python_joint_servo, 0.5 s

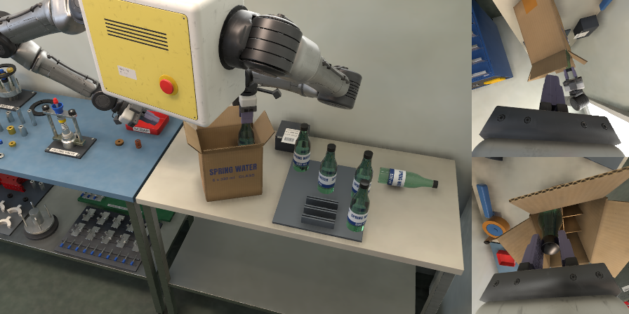R joints 50 15 -92 96 51 -81 135, 376 17 1145, -2 3 -100, -78 -63 -1, 29. L joints -34 71 -36 124 30 2 141, 187 258 1169, 41 -70 -58, 89 16 44, 0. Torso joints 759. Base. Camera -701 -592 2039, 64 39 -66, 50 -87 -3
right.servo_j([0.877, 0.270, -1.606, 1.679, 0.898, -1.412, 2.357])
right.gripper.move(0.029)
left.servo_j([-0.590, 1.247, -0.631, 2.170, 0.516, 0.032, 2.459])
left.gripper.move(0.000)
torso.move(0.759)
base.move(0.000, 0.000, 0.000)

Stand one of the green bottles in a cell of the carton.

right.servo_j([0.797, 0.222, -1.653, 1.477, 0.840, -1.268, 2.282])
right.gripper.move(0.000)
left.servo_j([-0.587, 1.247, -0.633, 2.170, 0.516, 0.033, 2.460])
